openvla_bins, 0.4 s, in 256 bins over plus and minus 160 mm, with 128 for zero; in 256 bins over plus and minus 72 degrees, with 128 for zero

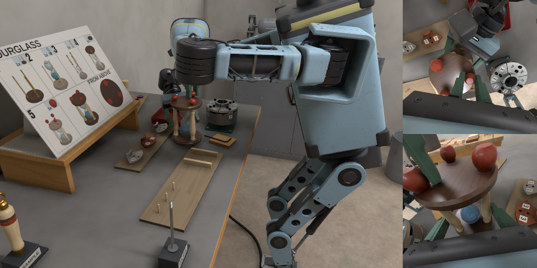R -62 -46 1126, 35 80 -49, -92 19 -35, 88. L -32 -144 1098, -1 88 48, 73 -32 61, 23. Base. Camera 559, 1 -88 -47

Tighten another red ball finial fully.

128 128 128 128 128 128 187 128 128 128 128 134 131 0 128 128 128
